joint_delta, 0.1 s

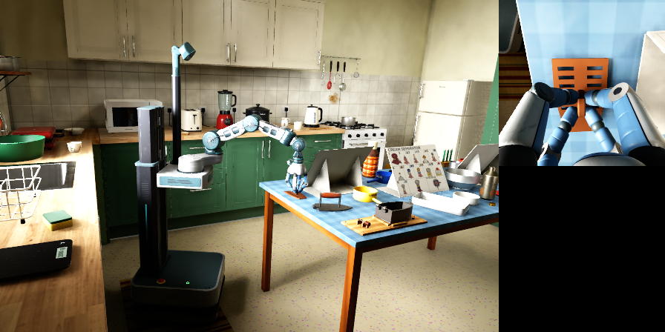R joints -45 62 56 61 -2 63 3, 675 -13 34, 0 0 -100, 95 -31 0, 17, tips 0 -19 156, 17 0 155, 0 17 156, -19 0 156. Torso joints 528. Base. Camera 482 -1896 633, -4 97 -24, 100 5 3

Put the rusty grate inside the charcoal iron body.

R490519466519496510490485t500509495i487501493m500486493r515501492
